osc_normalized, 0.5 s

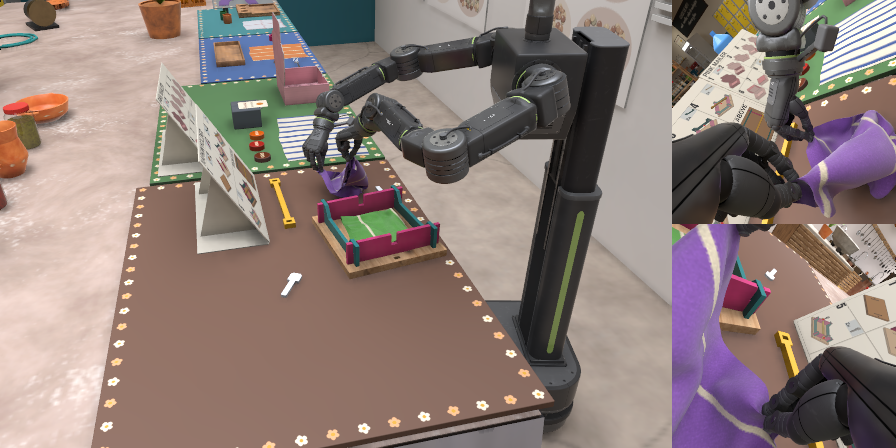R 630 -55 88, 2 1 -100, 43 90 2, 0, tips 15 33 105, 22 40 105, 5 39 105, -9 36 47, -18 35 43. L 534 47 172, 7 -5 -100, -81 57 -9, 0, tips 16 -39 103, 20 -51 104, 5 -39 105, -8 -36 47, -18 -35 43. Base. Camera 493 1516 851, 5 -85 -52, -100 -4 -2

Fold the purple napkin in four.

[0.185, -0.275, 0.638, 0.122, -0.110, -0.264, 1.00, 0.000, 0.000, 0.000, 0.000, 0.000, 0.000, 0.000, 0.000, 0.000, 0.000, 0.000, 0.000, 0.000, 0.000, 0.000, 0.255, -0.034, 0.475, -0.081, -0.098, -0.016, 1.00, 0.000, 0.000, 0.000, 0.000, 0.000, 0.000, 0.000, 0.000, 0.000, 0.000, 0.000, 0.000, 0.000, 0.000, 0.000, 0.000, 0.000, 0.000]
